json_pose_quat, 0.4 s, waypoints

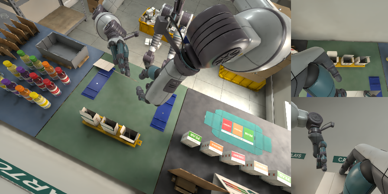R 775 -5 280, 68 63 -38, 49 0 87, 39, tips 22 16 153, 21 95 155, 8 55 79. L 828 87 333, -39 -57 -72, -78 -21 59, 9, tips 21 -37 153, 23 -79 155, 9 -55 93. Base. Camera 1068 157 711, -46 -9 -88, -41 91 12
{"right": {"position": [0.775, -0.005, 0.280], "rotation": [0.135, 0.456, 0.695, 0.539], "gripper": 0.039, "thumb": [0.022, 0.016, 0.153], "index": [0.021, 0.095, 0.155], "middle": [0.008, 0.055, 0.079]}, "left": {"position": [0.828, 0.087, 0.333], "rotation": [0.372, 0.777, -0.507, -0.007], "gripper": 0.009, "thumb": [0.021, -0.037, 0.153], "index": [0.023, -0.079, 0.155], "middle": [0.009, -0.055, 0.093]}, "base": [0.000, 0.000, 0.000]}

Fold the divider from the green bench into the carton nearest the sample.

{"right": {"position": [0.775, -0.006, 0.279], "gripper": 0.023, "thumb": [0.022, 0.025, 0.152], "index": [0.022, 0.085, 0.154]}, "left": {"position": [0.808, 0.057, 0.298], "rotation": [0.376, 0.767, -0.519, 0.019], "thumb": [0.022, -0.037, 0.153]}}
